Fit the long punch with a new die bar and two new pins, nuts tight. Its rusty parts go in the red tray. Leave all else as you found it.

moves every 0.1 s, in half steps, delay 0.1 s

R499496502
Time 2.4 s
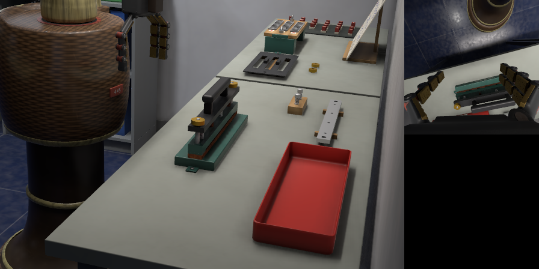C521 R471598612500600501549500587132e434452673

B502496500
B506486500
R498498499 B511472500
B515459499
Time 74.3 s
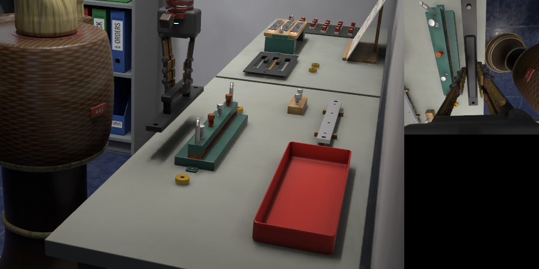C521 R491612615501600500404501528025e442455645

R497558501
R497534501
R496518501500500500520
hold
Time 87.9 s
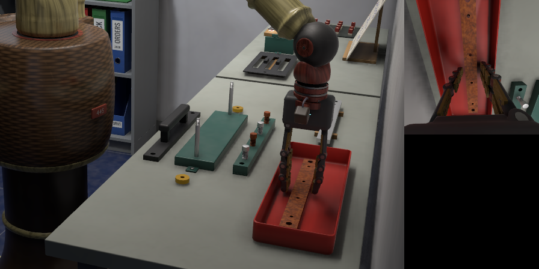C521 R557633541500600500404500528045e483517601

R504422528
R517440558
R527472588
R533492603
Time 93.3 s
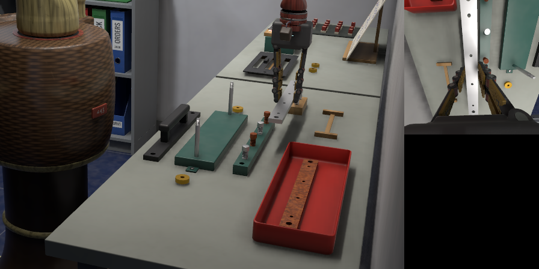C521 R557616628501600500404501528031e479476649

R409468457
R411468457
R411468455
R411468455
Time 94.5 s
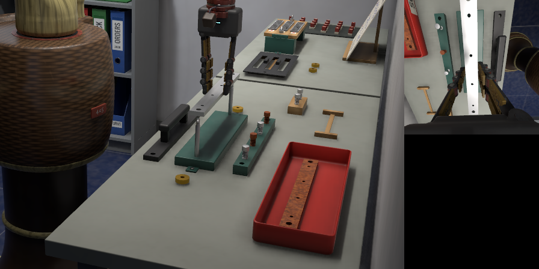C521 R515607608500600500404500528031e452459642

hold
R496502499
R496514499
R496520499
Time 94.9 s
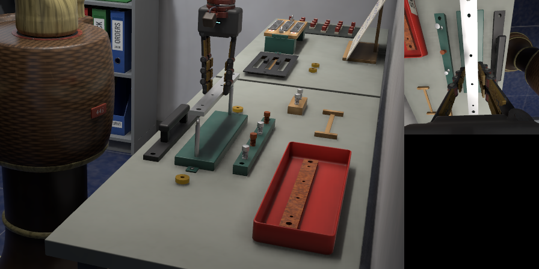C521 R515607608500600500404500528031e453459641

R499516497
R498514499
R497514501
R497506501
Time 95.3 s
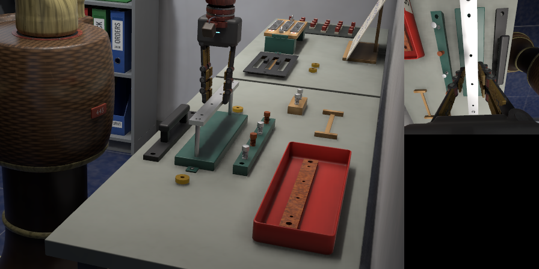C521 R515613608500600500404500528031e456461640

hold
hold
hold
R496508499
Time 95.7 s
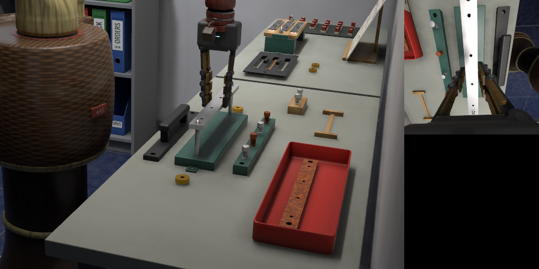C521 R515615608500600500404500528031e457462639

R498526499
R498544499
R498548499
R496544499
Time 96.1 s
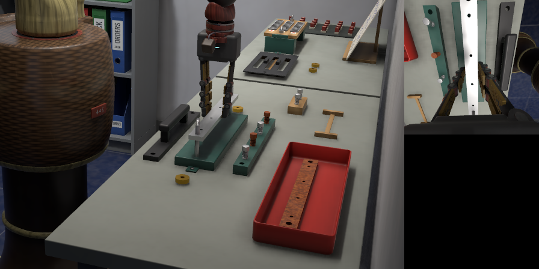C521 R515623608500600500404500528031e460466637

R496536501
R496524499
R498516499500500500514
R498504499
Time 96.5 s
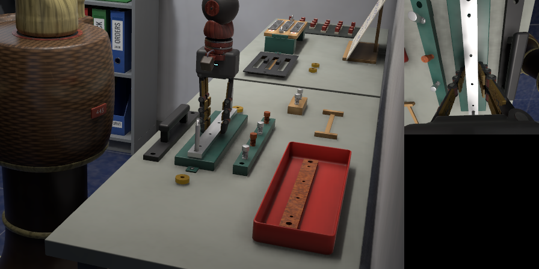C521 R515631608500600500404500528031e465472635

hold
hold
hold
hold
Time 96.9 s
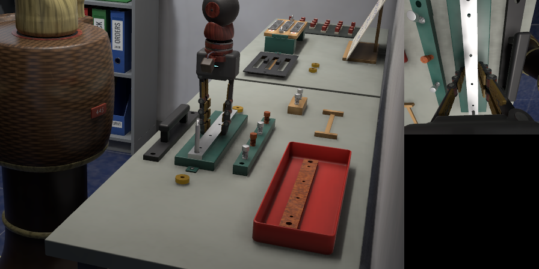C521 R515632608500600500404500528036e466473634

hold
hold
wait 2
R498480499
R501464498
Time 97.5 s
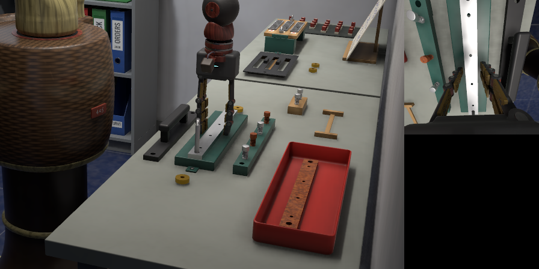C521 R515632608500600500404500528045e466473634

R516448488
R533446475
R556456461
R567474454
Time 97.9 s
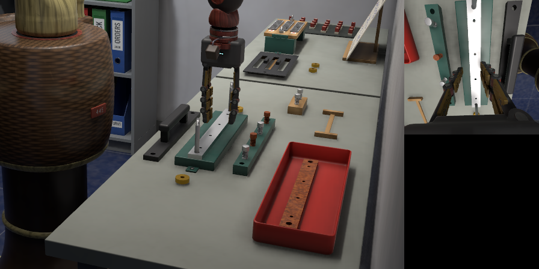C521 R518623605500600500404500528045e463469636

R569482454
R561486458
R543494471
R524504482
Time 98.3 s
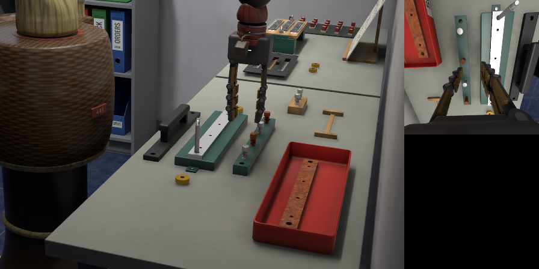C521 R533619596499600501404499528045e469473632

R509504492
R501500496
R498496499
hold
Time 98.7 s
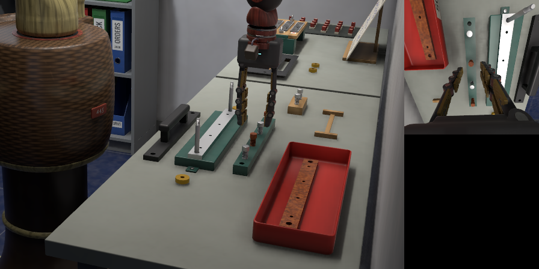C521 R537620594500600500404500528045e471476630

R499498504
R503502518
R509510532
R510530535
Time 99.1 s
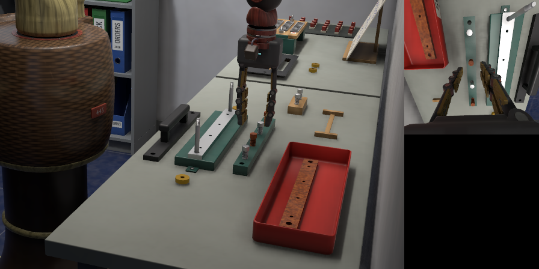C521 R537620595500600500404500528045e471476631

R507550530
R503558516
R499554504500500500474
R496538499
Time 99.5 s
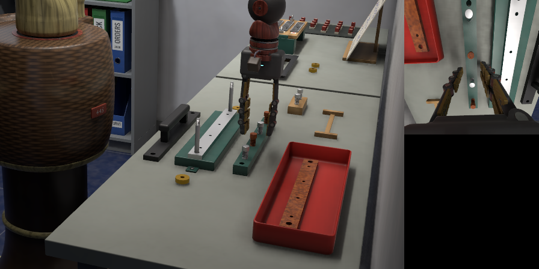C521 R539630601500600500404500528045e476481632

R496522499
R496508499
hold
hold
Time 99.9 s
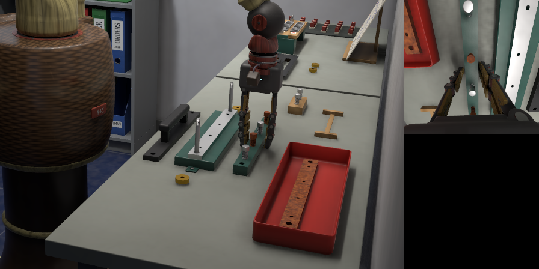C521 R539636601500600500404500528038e479485631

hold
R498478499
R497456501
R500426500
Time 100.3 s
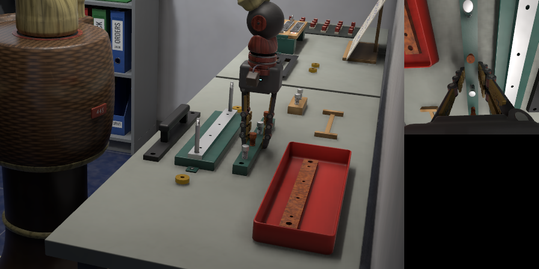C521 R539636601499600500404499528031e478485631

R496404501
R480400504
R462408509
R438428516500500500500
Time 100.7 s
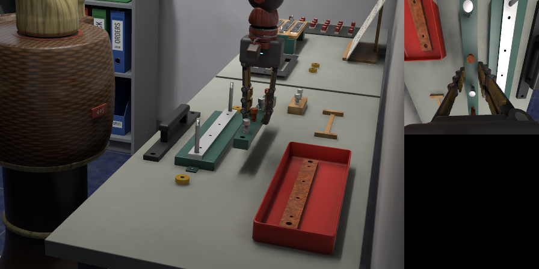C521 R538619602500600500404500528031e471474635

R425442518
R418454520
R424460520
R443480516
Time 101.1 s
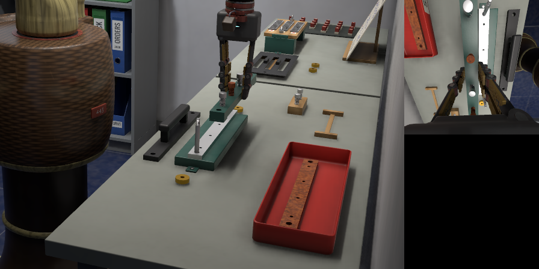C521 R523607606501600499404501528031e457462640

R463500510
R484504503
hold
hold
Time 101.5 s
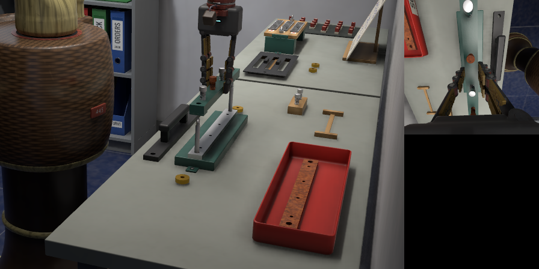C521 R515606608500600500404500528031e453459642

hold
hold
R496494499
R496500499
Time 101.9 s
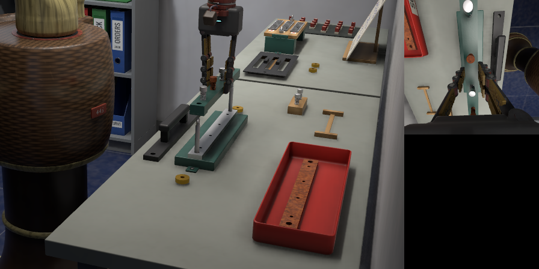C521 R515606608500600500404500528031e452458642

R498510499
R497518501
R497520501
R498516499
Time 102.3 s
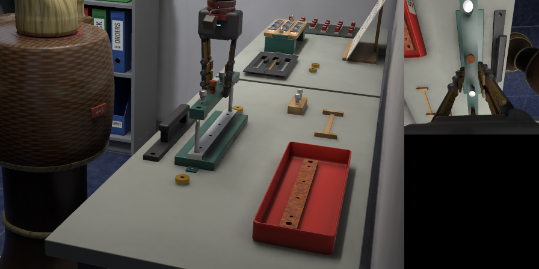C521 R515609608500600500404500528031e454460641

R496516499
R496512499
hold
hold
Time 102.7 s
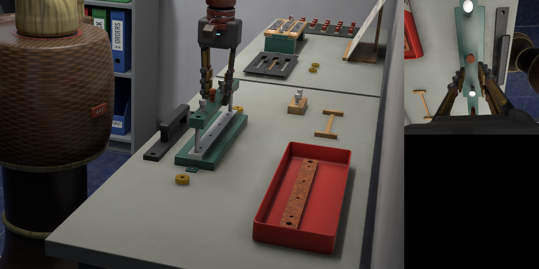C521 R515614608500600500404500528031e456462640

hold
hold
R497506501
R498522499
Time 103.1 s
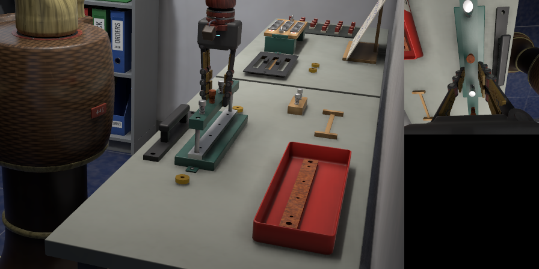C521 R515614608500600500404500528031e456462640

R497538501
R498544499
R496540501
R498530499
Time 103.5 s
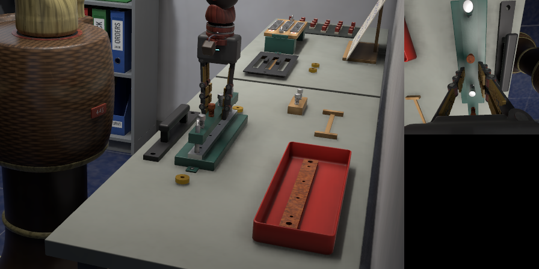C521 R515624608500600500404500528031e461467637

R498518499
R497514501500500500514
hold
R496498501
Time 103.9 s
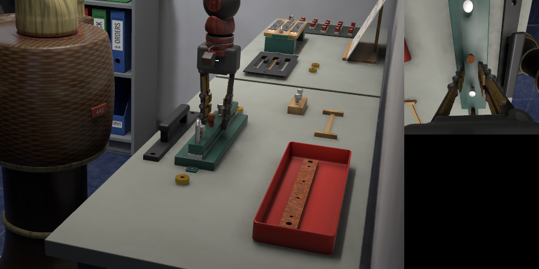C521 R515628608500600500404500528031e464471636

hold
hold
hold
R498498499
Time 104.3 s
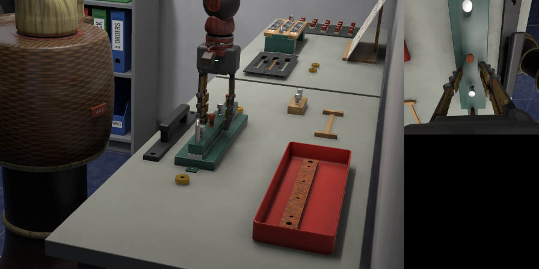C521 R515629608500600500404500528045e464471636

hold
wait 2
R498476499
R496454499
R496428499
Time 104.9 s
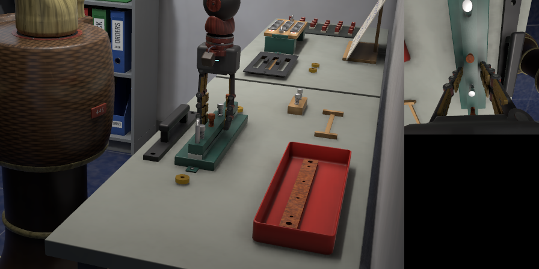C521 R515627608499600500404500528045e463470636

R494418494501500498486
R489432467
R482466444
R485510447
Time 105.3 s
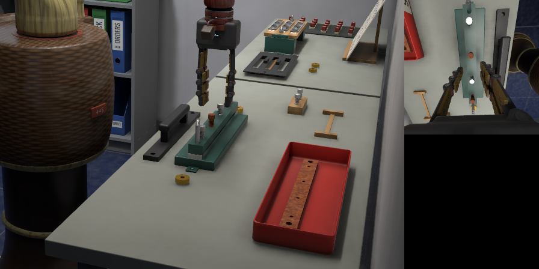C521 R514613606501600499404501528045e455462639

R491538468499500502467
R495540490
R497524501
R497508503
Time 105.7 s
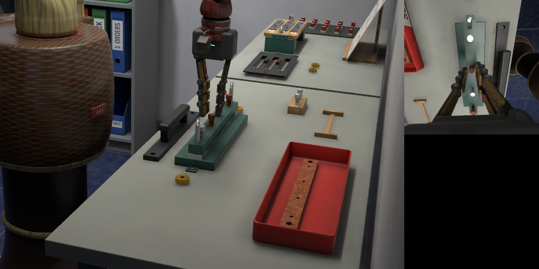C521 R512618598500600500404500528015e457466633

hold
hold
R497488503
R497468503
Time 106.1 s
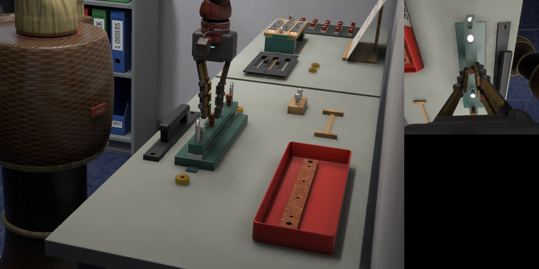C521 R512618598500600500404500528014e458466633

R497440501
R500422500
R519426487
R543444471
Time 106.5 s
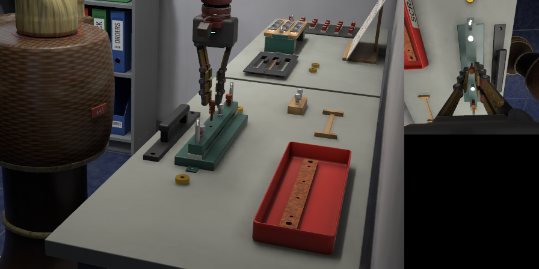C521 R512608598500600499404501528014e452460637

R566476456
R577502449
R579514447
R579512449
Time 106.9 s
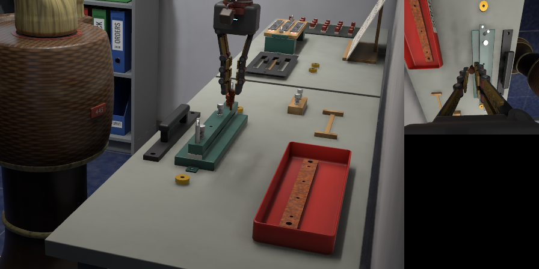C521 R525602590499600500404499528014e458464633

R576510451
R577510449
R579512447
R579514447
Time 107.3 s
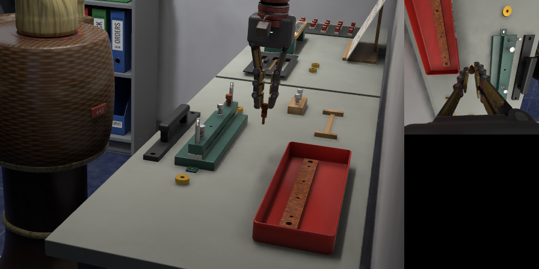C521 R542606579499600500404499528014e470475626

R579514447
R579512449
R576512451
R569514454
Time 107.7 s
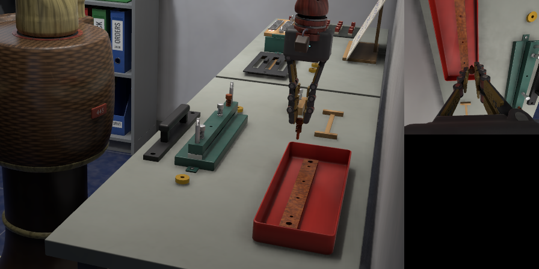C521 R560609568499600500404499528014e481491618

R548518467
R527518481
R509508492
hold
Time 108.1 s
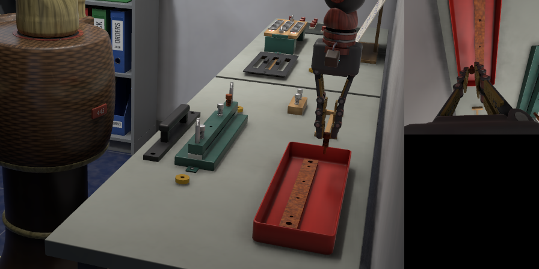C521 R571614560499600500404499528014e488505614

hold
hold
R497500501
hold
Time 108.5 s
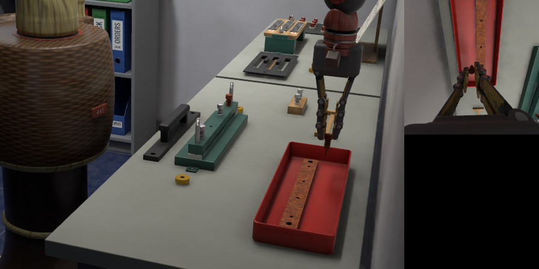C521 R572614560500600500404500528014e488506614

R497498501
hold
R497498501
hold
R497496501
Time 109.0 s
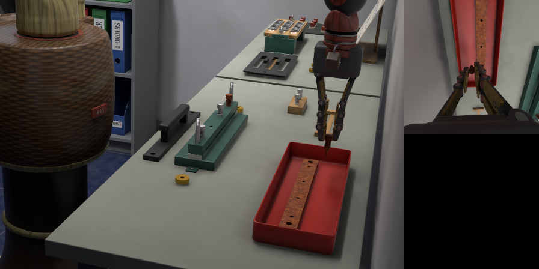C521 R572614560500600500404500528014e488506614

hold
R497506501
R497524501
R498542499
